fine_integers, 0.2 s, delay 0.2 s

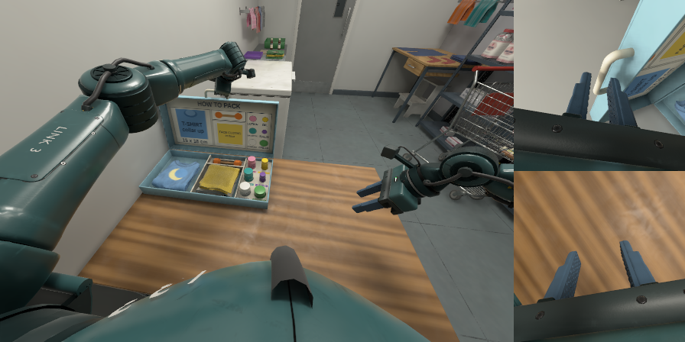R 421 -231 163, 21 45 -87, 90 -43 0, 51. L 769 253 313, 64 48 -60, -68 0 -73, 22. Base. Head 8 45. Camera 110 11 550, 70 10 -71, 14 -99 0
42061,-23093,16328,-23635,-14960,-6205,5071,76886,25267,31341,-17366,13924,-2825,2182,0,0,0,1402,7847

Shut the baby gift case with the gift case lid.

42078,-23086,16330,-23633,-14961,-6206,5071,77381,25603,30817,-17365,13932,-2829,2182,-17,-3,4,1424,7846
